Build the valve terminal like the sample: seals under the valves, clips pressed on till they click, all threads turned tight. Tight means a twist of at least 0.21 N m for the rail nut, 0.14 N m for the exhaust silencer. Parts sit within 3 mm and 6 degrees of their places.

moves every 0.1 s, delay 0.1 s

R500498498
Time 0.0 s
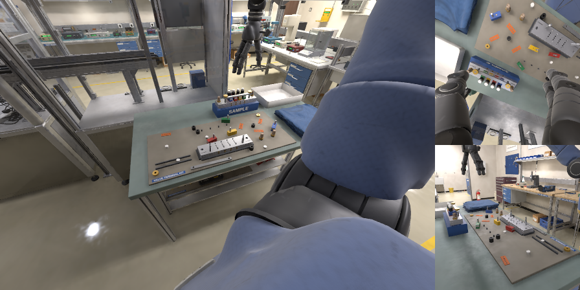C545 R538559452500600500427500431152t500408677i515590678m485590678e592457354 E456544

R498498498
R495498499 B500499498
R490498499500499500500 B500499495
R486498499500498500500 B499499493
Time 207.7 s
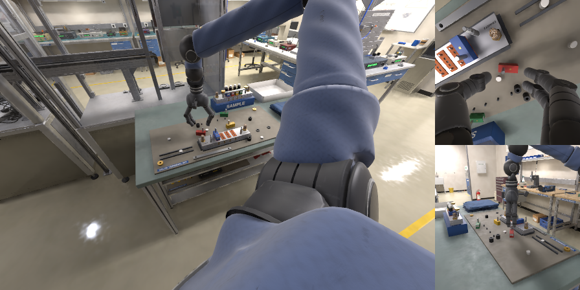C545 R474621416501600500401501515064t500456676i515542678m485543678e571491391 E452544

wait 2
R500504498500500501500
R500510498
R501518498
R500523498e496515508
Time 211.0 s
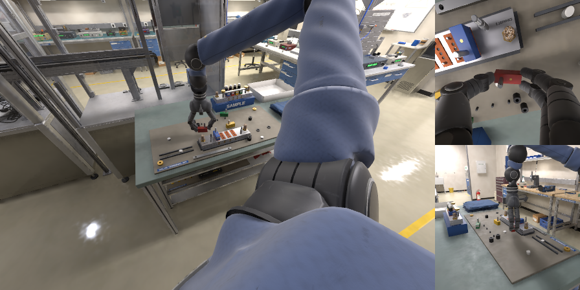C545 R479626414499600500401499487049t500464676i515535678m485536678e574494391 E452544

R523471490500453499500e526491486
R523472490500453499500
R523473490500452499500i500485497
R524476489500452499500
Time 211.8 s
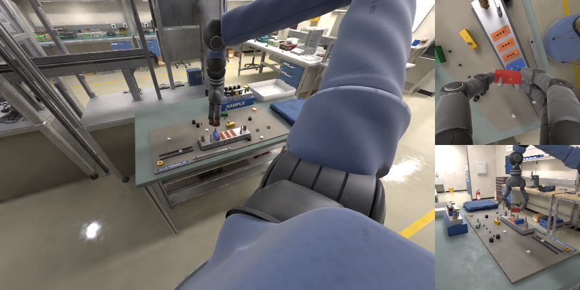C545 R498609406499600500495500400049t500464676i515535678m485536678e596486377 E452544

R517527492500467499500
R511537495500480499500
R505532497500491500500
R502517498
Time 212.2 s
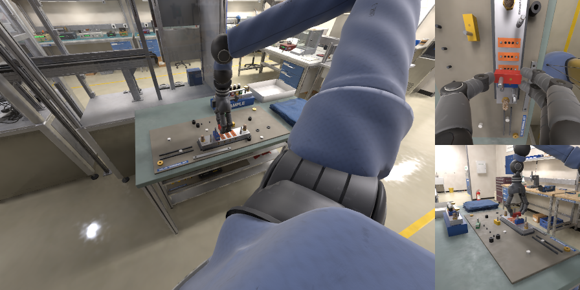C545 R505621404500600500536499407049t500464676i515535678m485536678e599487376 E452544

R500505498
R500499498
hold
Rt500518495i500486497m500485497
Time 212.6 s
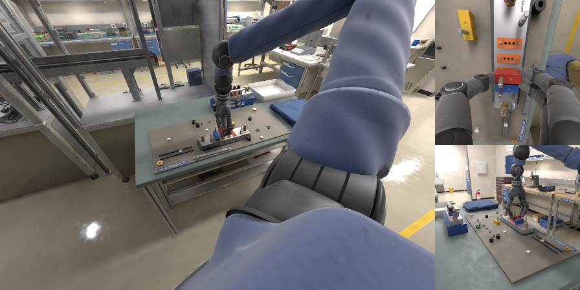C545 R505624404500600500537500407049t500464676i515535678m485536678e599490377 E452544

hold
hold
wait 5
R500501498
R500504498
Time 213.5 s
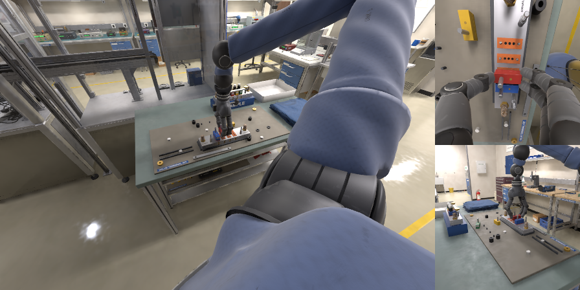C545 R505624404500600500537500407049t500464676i515535678m485536678e599490377 E452544

R500505498
R500504499
hold
hold
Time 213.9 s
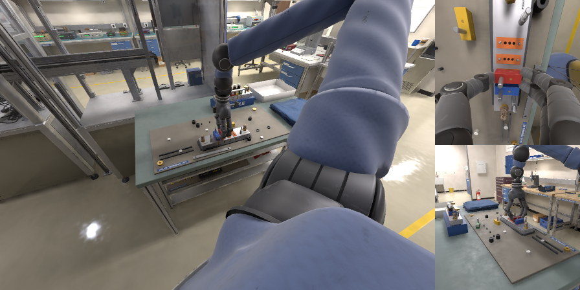C545 R505626404500600500537500407049t500464676i515535678m485536678e599491378 E452544

R500498498
hold
hold
R500500499
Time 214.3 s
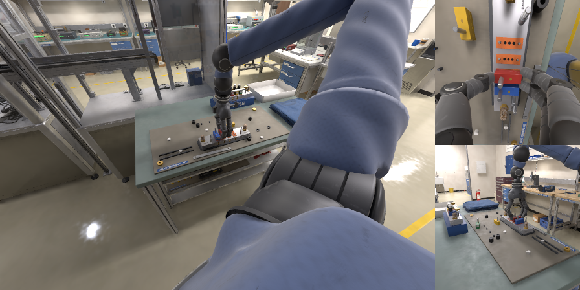C545 R505626404500600500537500407049t500464676i515535678m485536678e599491378 E452544

R500501499
R500502499
R500501499
hold
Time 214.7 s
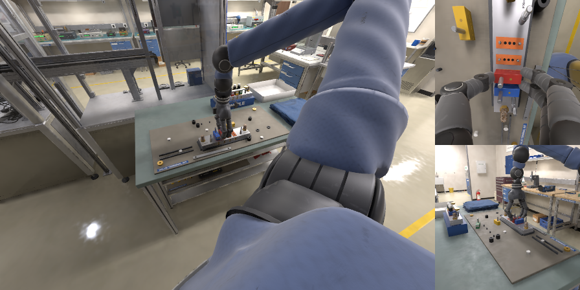C545 R505627404500600500537500407049t500464676i515535678m485536678e598492379 E452544

R500500498
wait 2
Rt500509498i500493499m500492499
Rt500499500i500499500m500499500
Rt500499500i500501500m500501500
Rt500498500i500503500m500503500
R500500499t500497500i500504500m500504500
Rt500496500i500505500m500505500
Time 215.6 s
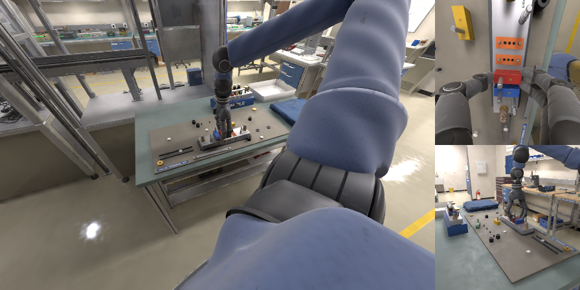C545 R505628404500600500537500407054t500461676i515537678m485538678e598492379 E452544

Rt500496500m500503500
hold
Ri500501500
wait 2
R500493499t500499500i500501500m500501500
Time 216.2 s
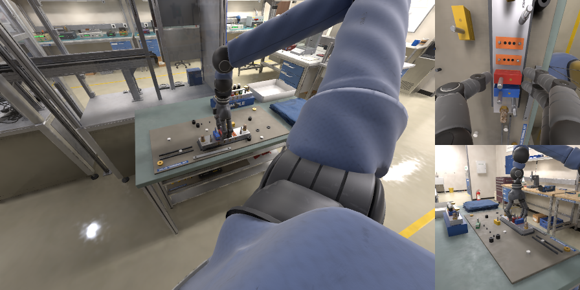C545 R505628404500600500537500407062t500457676i515541678m485541678e598492379 E452544

R501487500500497500500
R504481507500486500500
R507481515500474500500
R509486522500465500500
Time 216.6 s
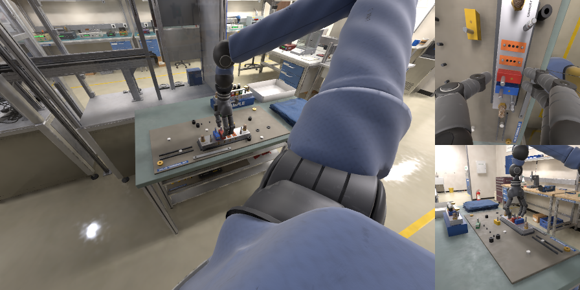C545 R506623406500600500549500413063t500456676i515542678m485542678e599490377 E452544

R511495525500460499500
R512498526501458500500
R512499525501458500500
R512498525501458500500
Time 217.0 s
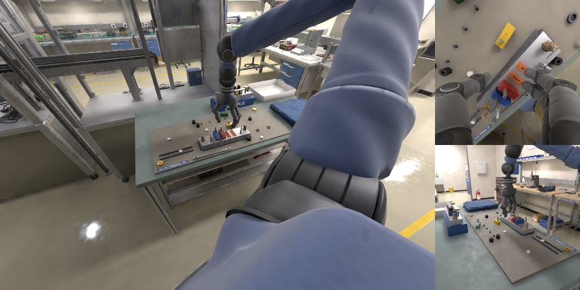C545 R511621417500600500589500455063t500456676i515542678m485542678e599485375 E452544

R512498525501458500500
R512498525500458500500
R512499524500459500500
R510499522501464500500
